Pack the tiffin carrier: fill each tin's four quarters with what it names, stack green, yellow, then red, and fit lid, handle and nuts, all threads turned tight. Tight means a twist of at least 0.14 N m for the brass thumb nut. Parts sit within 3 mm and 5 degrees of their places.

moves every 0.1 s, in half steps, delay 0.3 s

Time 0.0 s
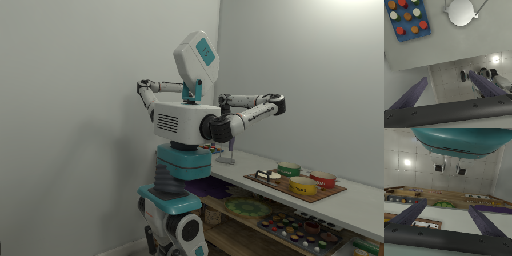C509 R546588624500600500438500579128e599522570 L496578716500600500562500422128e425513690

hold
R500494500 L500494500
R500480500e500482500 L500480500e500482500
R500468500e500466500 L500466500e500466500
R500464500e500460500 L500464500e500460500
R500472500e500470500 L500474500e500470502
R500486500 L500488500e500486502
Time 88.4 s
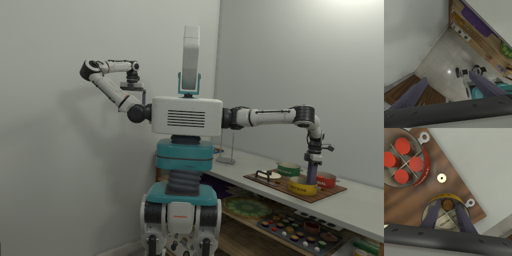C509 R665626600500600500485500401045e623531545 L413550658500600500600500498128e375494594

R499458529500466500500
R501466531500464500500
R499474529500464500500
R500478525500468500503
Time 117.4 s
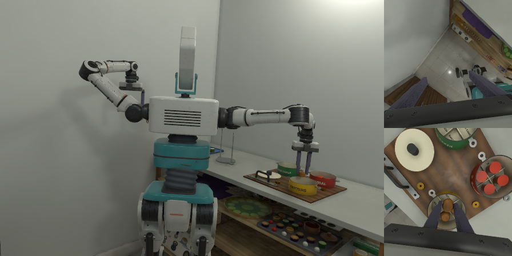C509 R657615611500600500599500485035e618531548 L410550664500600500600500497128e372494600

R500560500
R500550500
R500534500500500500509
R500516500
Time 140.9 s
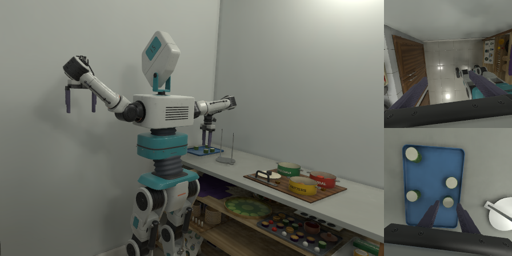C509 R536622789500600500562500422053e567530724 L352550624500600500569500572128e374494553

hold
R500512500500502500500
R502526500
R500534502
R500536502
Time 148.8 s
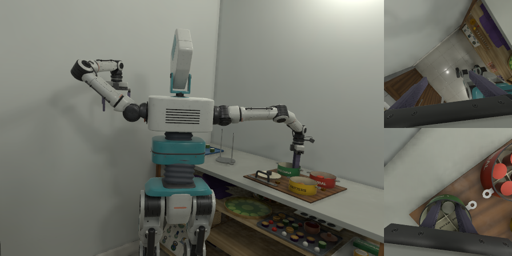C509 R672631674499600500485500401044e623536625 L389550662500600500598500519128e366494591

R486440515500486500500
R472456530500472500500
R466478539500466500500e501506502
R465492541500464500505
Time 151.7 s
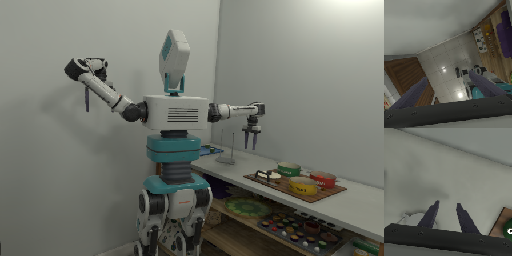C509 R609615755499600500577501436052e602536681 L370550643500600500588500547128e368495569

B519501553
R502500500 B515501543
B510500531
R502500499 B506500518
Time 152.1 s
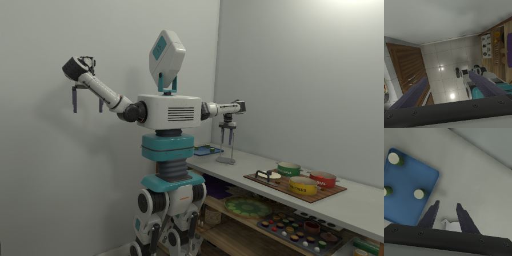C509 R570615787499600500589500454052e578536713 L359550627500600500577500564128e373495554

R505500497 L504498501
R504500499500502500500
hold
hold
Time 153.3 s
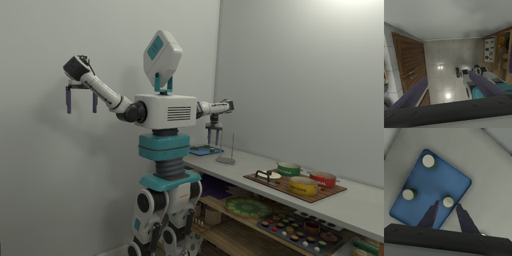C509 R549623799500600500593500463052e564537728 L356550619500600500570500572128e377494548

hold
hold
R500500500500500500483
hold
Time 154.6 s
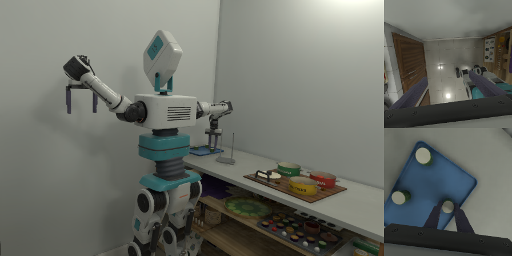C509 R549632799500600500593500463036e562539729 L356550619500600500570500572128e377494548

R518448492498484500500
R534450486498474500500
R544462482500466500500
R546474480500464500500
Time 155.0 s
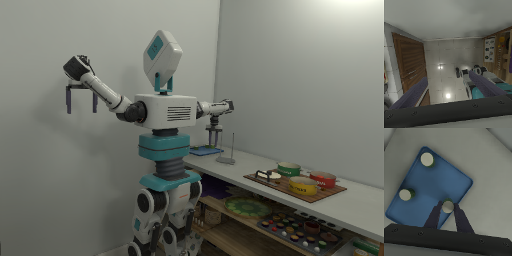C509 R550623799500600500594500466036e564537728 L356550619500600500570500572128e377494548

R548482481500464500500
R548486481500464500500
R548488481500462500500e515496479
R546488480500464500500
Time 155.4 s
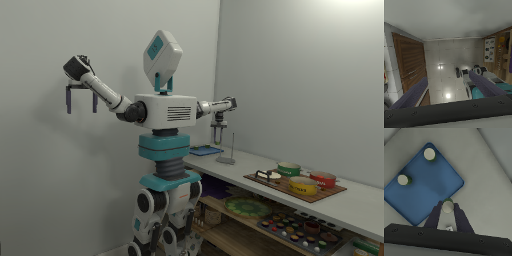C509 R560616795500600500600500491036e568533722 L356550619500600500570500572128e377494548

R546490480498466500500
R542492481498468500500
R532492487500476500500
R520494493500484500500
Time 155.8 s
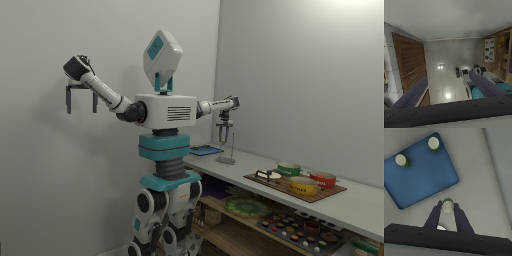C509 R571613791500600500598500519036e571530717 L356550619500600500570500572128e377494548

R509498496500492500500
hold
hold
hold
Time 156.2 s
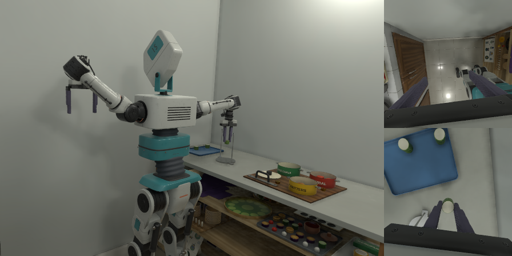C509 R577611788500600500594500535036e573529715 L356550619500600500570500572128e377494548

hold
R500500500
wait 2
B498500496
B493500486
R502498499 B485500472
R507498498 B477501459
R507500496 L504498499 B471502447
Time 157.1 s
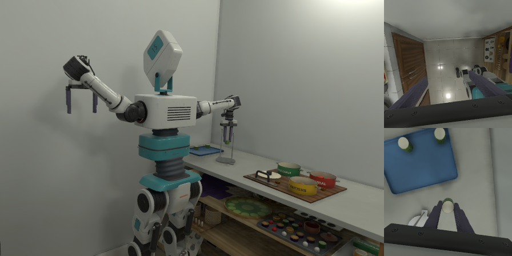C509 R577612787500600500594500534036e573529714 L356550619500600500570500572128e377494548

L502500500 B467502438
B464502432
R500500500 B463502430
L500498500 B463502431
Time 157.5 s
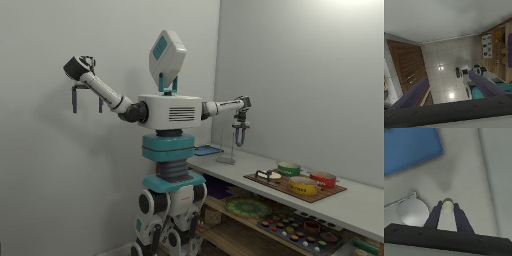C509 R603612767500600499597500523036e590529694 L362550627500600500578500563128e375494554

B465502435
B469502441
L498502500 B474502451
B481501463
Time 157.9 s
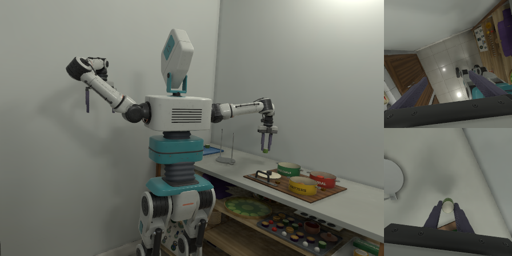C509 R642612723500600500600500502036e613529655 L377550638500600500589500545128e373494564

B488500477
R497500503 B495500491
R497500505 L498500500
hold
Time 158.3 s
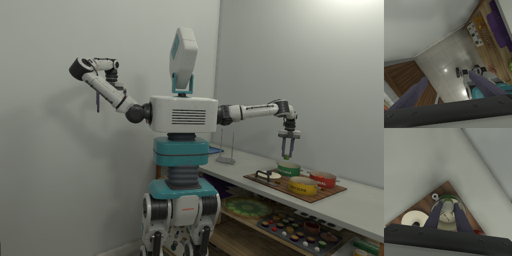C509 R663612687499600500599501486036e624529624 L388550644500600500595500530128e373494571

hold
hold
R499514506
R498530510500498500500
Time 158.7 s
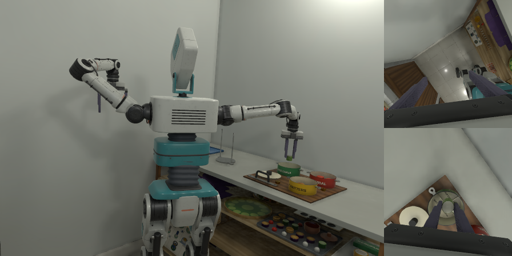C509 R664612684500600500599500485036e625529621 L389550644500600500596500529128e373494572

R498544508
R499552504
R500556500
R500552500
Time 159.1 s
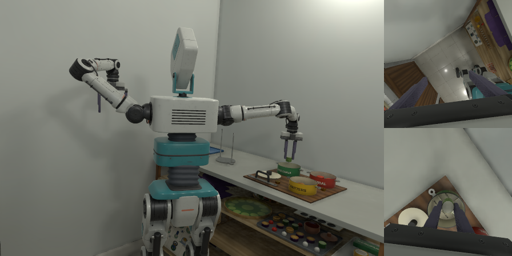C509 R664615685499600500599500485036e625530623 L389550644500600500596500529128e373494572

R500540500
R500526500500500500509
R500514500
hold
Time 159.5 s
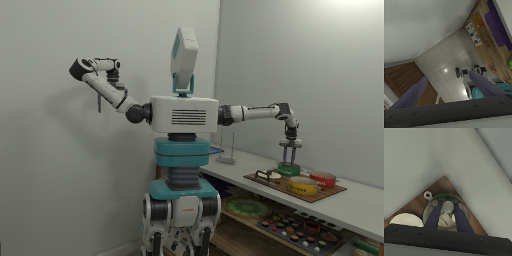C509 R664627685499600500599501486036e625533626 L389550644500600500596500529128e373494572

hold
hold
hold
hold
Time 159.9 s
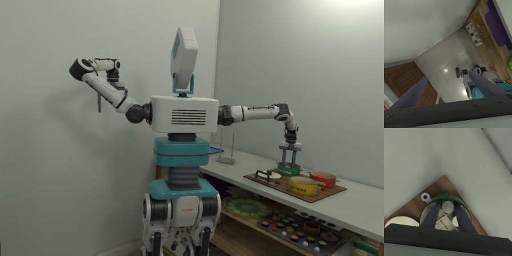C509 R664631685499600500599501486045e625534628 L389550644500600500596500529128e373494572

hold
R500500502
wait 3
R500484500
R500466500
R500446500
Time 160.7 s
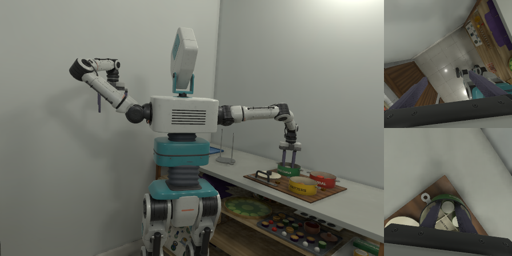C509 R664630685499600500599501486045e625534628 L389550644500600500596500529128e373494572

R497432503500500500503
R492436523500502500500
R484450548500502500507e499510520
R477478567e498526541
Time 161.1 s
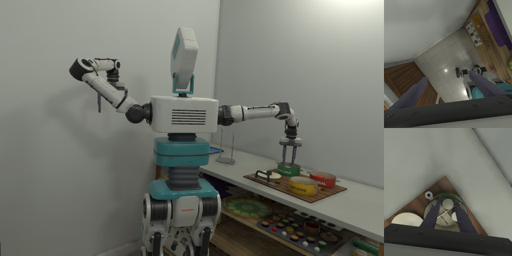C509 R664621685500600500599500486045e625532626 L389550644500600500596500529128e373494572

R474506572500502500508
R479532559
R487544538
R493540519
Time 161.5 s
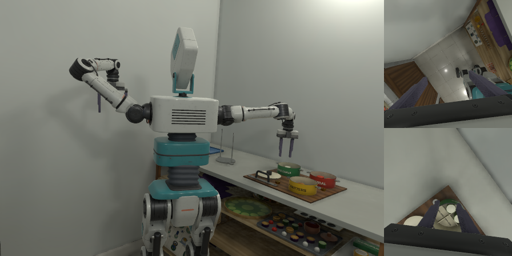C509 R660613697499600500599501484053e625533629 L389550644500600500596500529128e373494572

R499530506
hold
R500504500
hold
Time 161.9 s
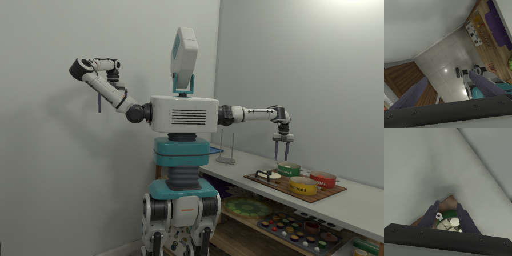C509 R657621704500600500599500484053e623538638 L389550644500600500596500529128e373494572

hold
B501500501
B503500506
B506500517
B510500529
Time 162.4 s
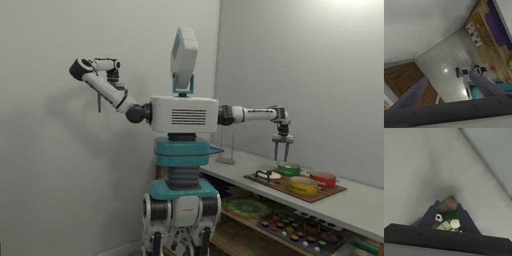C509 R657623704500600500599500484053e623539639 L389550644500600500596500529128e373494572

R497500503 L498502500 B515501540
B519501550
B522501558
R500500502 L498500500 B524501565
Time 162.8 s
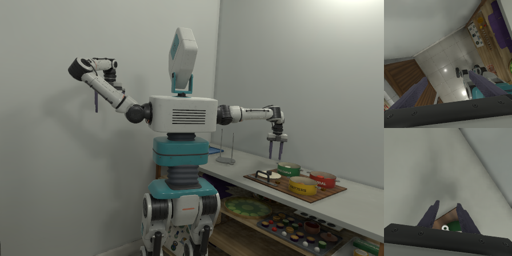C509 R649622717500600500600500490053e620539647 L385550640500600500594500535128e373494568

R500500502 B525502570
B527502574
R498498500 B528502575
L500500500 B527502575
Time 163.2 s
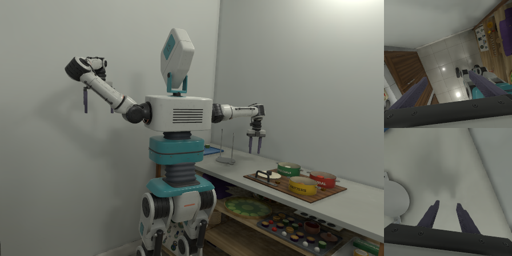C509 R618623754499600500600501509053e604539678 L373550628500600500586500552128e375495556

B526502573
B525502568
B523501562
B520501554
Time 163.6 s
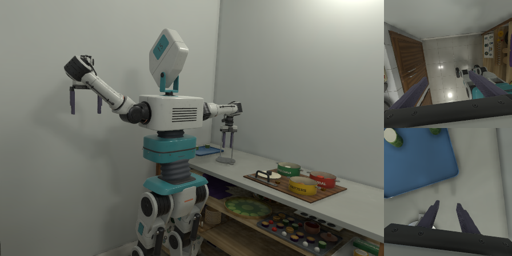C509 R571623789500600500595500532053e576539712 L363550610500600500571500570128e381495540

B516501545
R504500499 B512501534
L500500500 B509500523
B505500512
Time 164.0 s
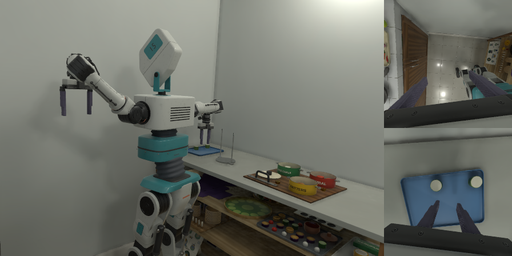C509 R530623809500600499587500549053e547539735 L357550595500600500557500582128e389495529

R504500499 L501498504
hold
hold
hold
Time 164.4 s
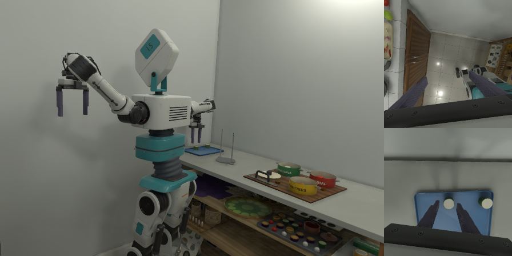C509 R515623814500600500584500554053e534539743 L356550590500600500552500585128e393495525

R500502500
R502512500
R502524500
R500534500500502500500
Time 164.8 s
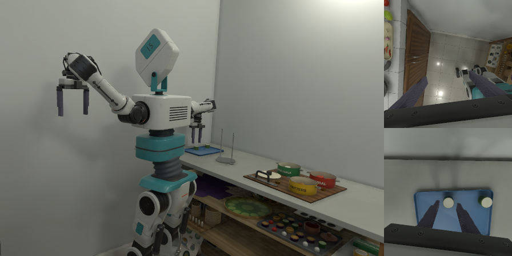C509 R516622814500600500584500554053e534539742 L356550590500600500552500585128e393494525

R502536500
R502532500
R500524500
R500514498
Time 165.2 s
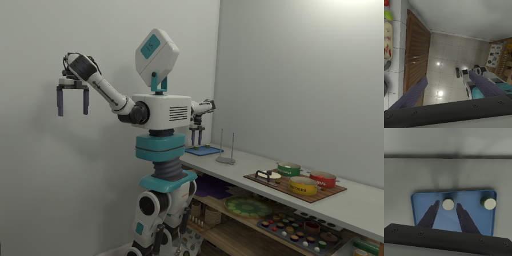C509 R517628814500600500585500553053e533540743 L356550590500600500552500585128e393494525

hold
hold
R500498500500500500482
hold
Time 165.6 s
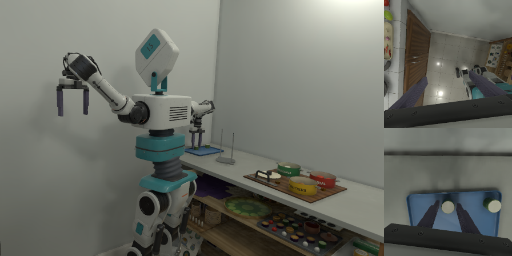C509 R517633814500600500585500553053e532541744 L356550590500600500552500585128e393494525

hold
hold
hold
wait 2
R500490500
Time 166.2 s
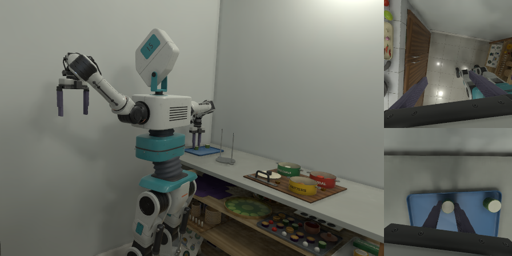C509 R517632813500600500585500553039e532541744 L356550590500600500552500585128e393494525

R500478500
R500462500
R503450497
R509432482
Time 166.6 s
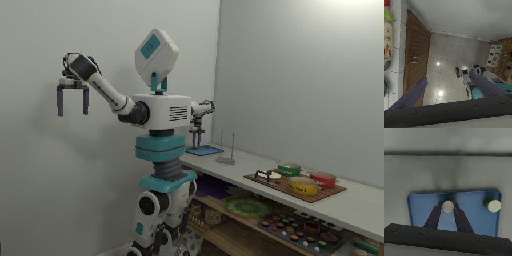C509 R517632813500600500585500553035e532541744 L356550590500600500552500585128e393494525

R517418465500502500500
R523422450500504500500
R524434446498504500500e547464452
R519452457
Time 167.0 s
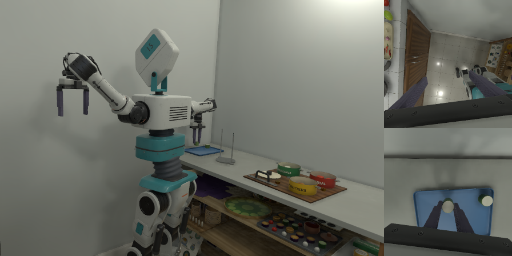C509 R517621812500600500585500553035e537536741 L356550590500600500552500585128e393494525

R513472470498502501500
R506488485
R501496496
hold
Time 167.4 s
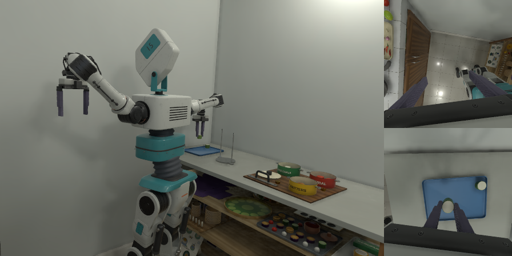C509 R522606801500600500586500551035e547528731 L356550590500600500552500585128e393494525

hold
hold
hold
hold
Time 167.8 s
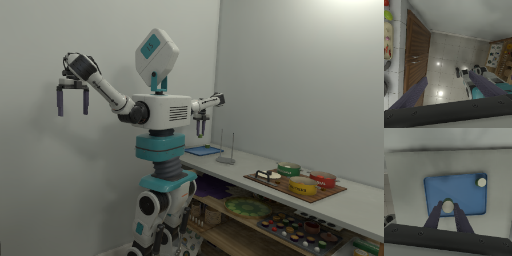C509 R523604800500600499586500551035e548527729 L356550590500600500552500585128e393494525

R502500499
hold
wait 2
B498500497
B491500488
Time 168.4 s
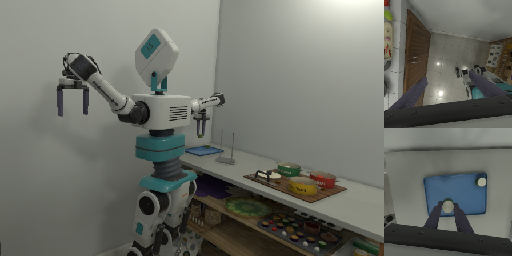C509 R524604799500600499586501551035e548527729 L356550590500600500552500585128e393494525

B482500476
R507500498 L504498499 B473501463
L504498501 B465502452
R502498499502502500500 B459502443
R502498499 B454502436
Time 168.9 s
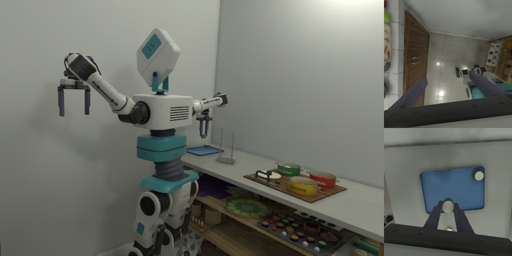C509 R533604795500600499588500547035e555527724 L358550592500600500555500583128e393494526

B450503430
B447504427
B446504426
L498500500 B448504428
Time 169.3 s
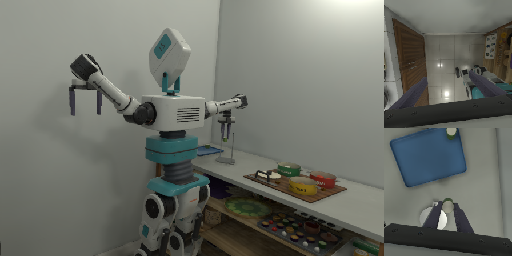C509 R577604771500600500595500531035e586526697 L370550602500600500569500573128e392494531

B451503432
B455503437
B460502444
B467502454
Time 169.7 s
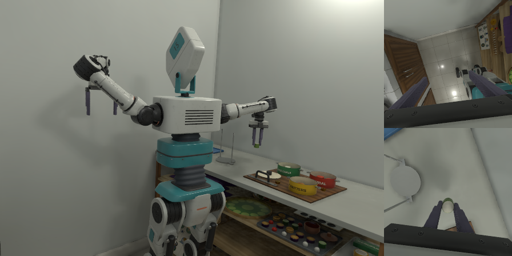C509 R628604728500600500600500508035e620526654 L387550610500600500583500555128e393494537

R498500501 L498502500 B475501466
R497500503 B484500478
R497500505 B493500490
R497500505498498500500 L498500501
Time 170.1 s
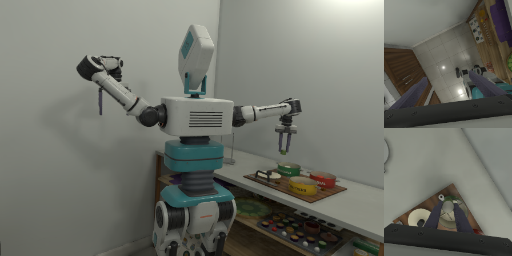C509 R659604688499600500600501491035e638526617 L401549614500600500592500540128e394494541

R497500503
hold
hold
R496508483
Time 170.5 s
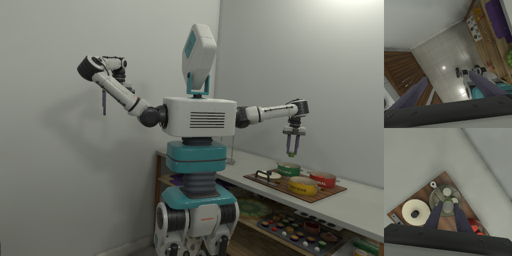C509 R665604679499600500599501487035e641527608 L405550615500600500593500536128e394494541

R490518467500502500500
R488530450500504500500
R485538443
R488536458500502502500
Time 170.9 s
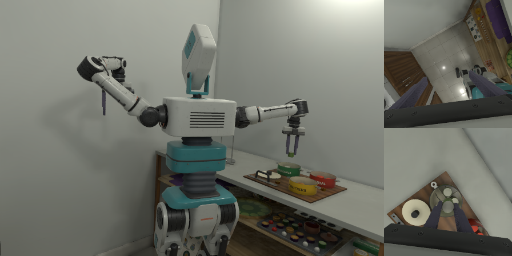C509 R664605678500600500599500488035e641526607 L404550615500600500593500536128e394494541

R493530478
R498518491
R499506496500500500500
hold
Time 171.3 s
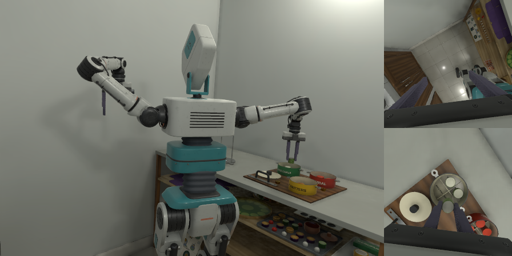C509 R662612667500600500599500486035e641523598 L404550614500600500593500536128e394494541

R500498500
hold
hold
hold
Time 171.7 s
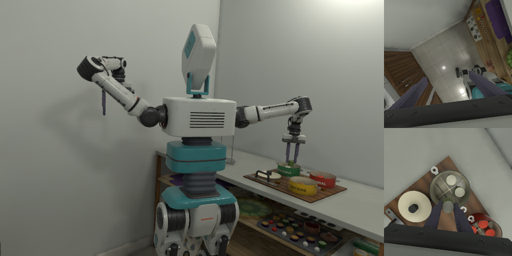C509 R661615666499600500599501485035e641523598 L404550615500600500593500536128e394494541

R500498502
hold
R501500502
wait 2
R498520500
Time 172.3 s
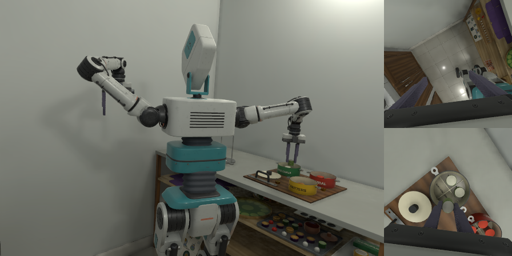C509 R661614666499600500599501485035e641523598 L404550615500600500593500536128e394494541

R498540500
R500556500
R500560500e505522514
R500550500e503518511
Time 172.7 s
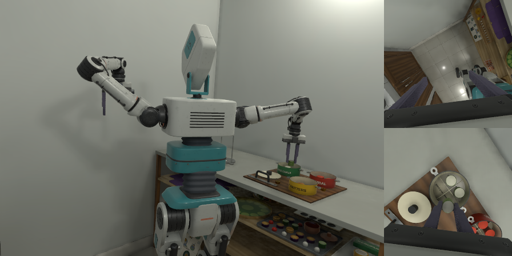C509 R661616666499600500599501485035e641523599 L404550615500600500593500536128e394494541

R500534500500502500509
R500518498
hold
hold
